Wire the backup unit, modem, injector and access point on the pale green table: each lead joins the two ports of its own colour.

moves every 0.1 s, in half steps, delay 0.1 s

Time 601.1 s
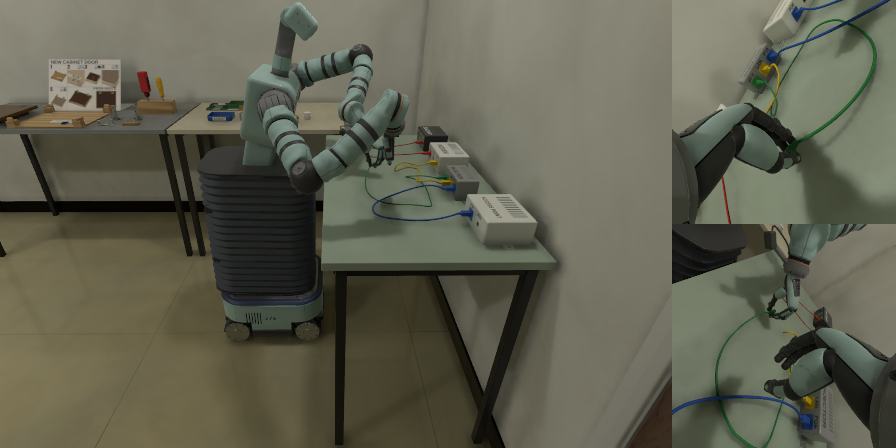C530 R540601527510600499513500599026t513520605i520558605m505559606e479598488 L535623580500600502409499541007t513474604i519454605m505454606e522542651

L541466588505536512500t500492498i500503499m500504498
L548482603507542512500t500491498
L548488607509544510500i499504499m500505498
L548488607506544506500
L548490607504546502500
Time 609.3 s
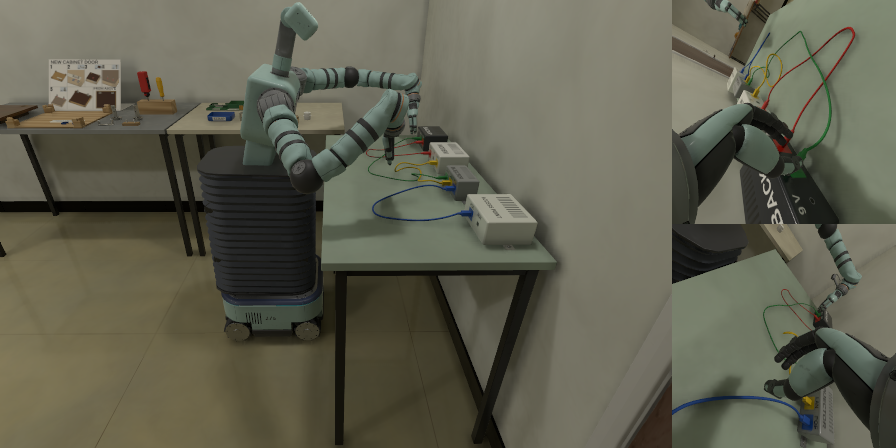C530 R540601527510600499513500599026t513520605i520558605m505559606e479598488 L583615665516599499507500600026t512480604i520441605m505441605e514570716

L464440500
L478462501
L490480501
hold
hold
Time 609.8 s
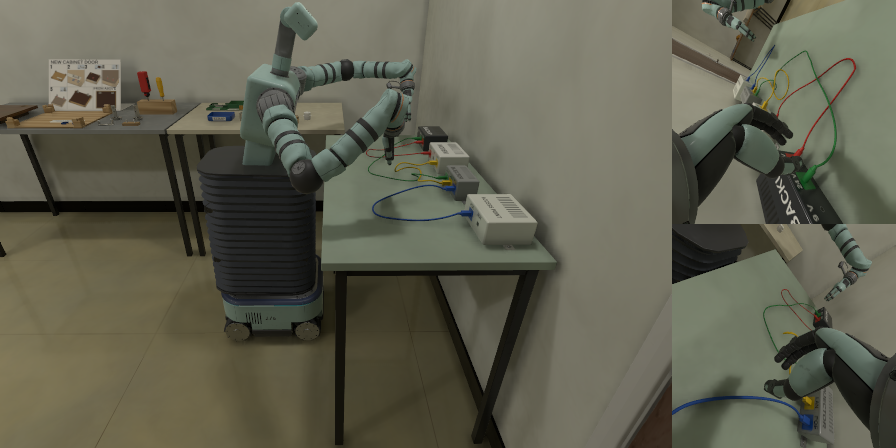C530 R540601527510600499513500599026t513520605i520558605m505559606e479598488 L577604665516599499508500600026t512480604i520441605m505441605e510564722

hold
L485496511500498502500
L471496524500496502500
L452494543500492502500e456484541
L431490560500490502500
L418488573498488504500
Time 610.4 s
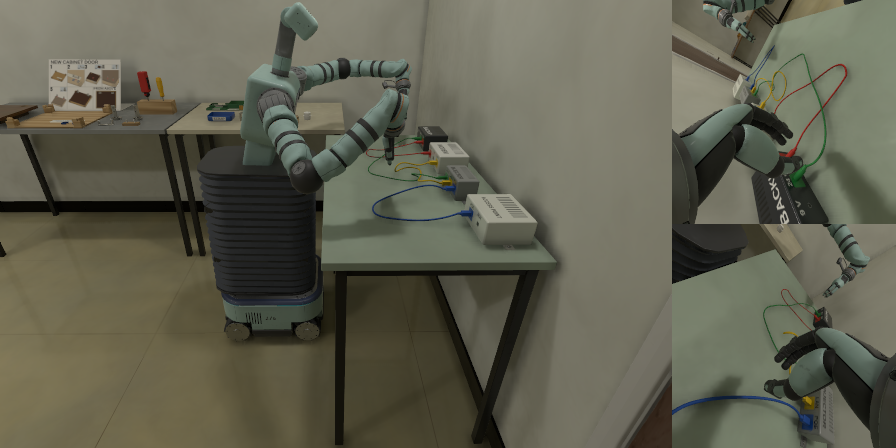C530 R540601527510600499513500599026t513520605i520558605m505559606e479598488 L571604670515599500504500600026t512480604i520441605m505441605e504562728

L412490579498486506500
L410490579500486506500
L412490577500486504500
L416490575500486504500
L426492566498488506500
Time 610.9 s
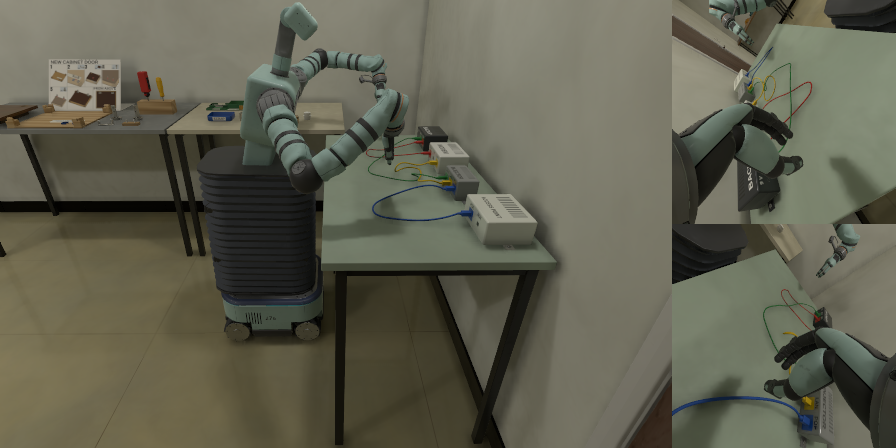C530 R540600527510600499513500599026t513520605i520558605m505559606e479598488 L548602691513599501491500600026t512480604i520441605m505441605e476553742

L445494547498492504500
L466496530500494504500
L483496515
hold
hold
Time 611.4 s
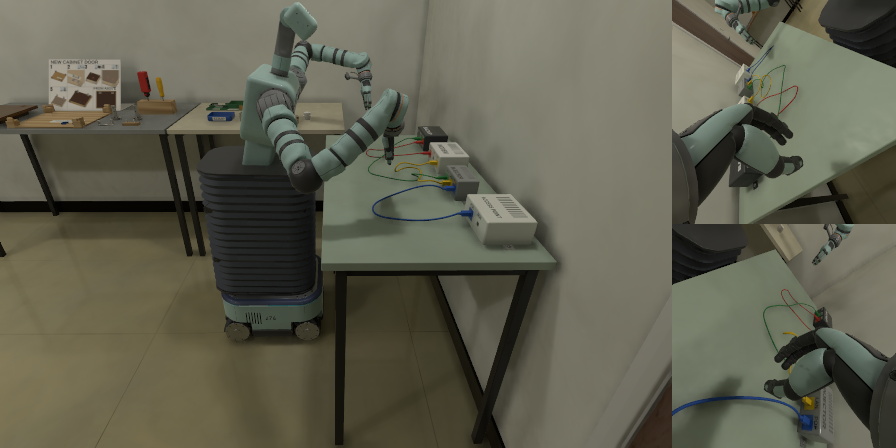C530 R540600527510600499513500599026t513520605i520558605m505559606e479598488 L535601702510600501483500599026t512480604i520441605m505441605e460546743

hold
hold
hold
hold
hold
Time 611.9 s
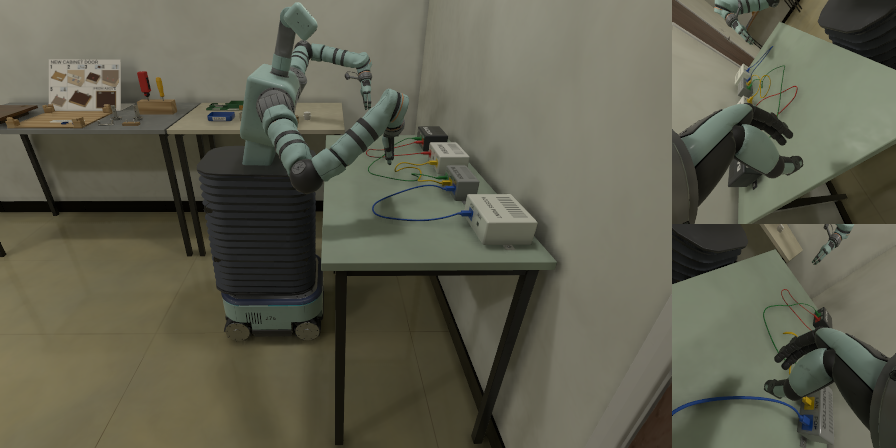C530 R540600527510600499513500599026t513520605i520558605m505559606e479598488 L535601702509600501483500599026t512480604i520441605m505441605e460546743

hold
hold
hold
hold
hold
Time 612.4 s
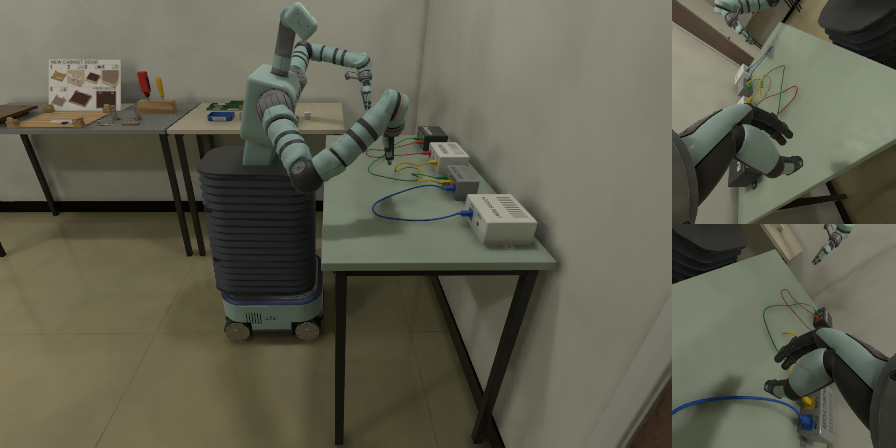C530 R540601527510600499513500599026t513520605i520558605m505559606e479598488 L535601702509600501483500599026t512480604i520441605m505441605e460546743

done
